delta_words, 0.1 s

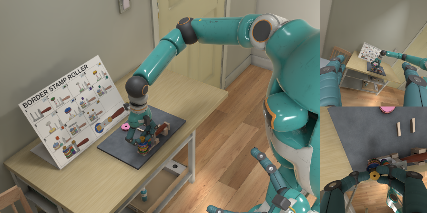R -112 929 981, -1 100 -1, 73 1 68, 11, tips 0 -15 129, 12 13 130, -12 13 130. L 124 601 501, -69 7 72, 63 -43 65, 126, tips 0 75 145, 12 -74 147, -12 -74 147. Base. Camera 993, -3 62 78, 100 5 0

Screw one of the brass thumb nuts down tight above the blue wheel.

R away 1 cw 12 close 11t500503498i500497499m500496498 L right 0 B500500500
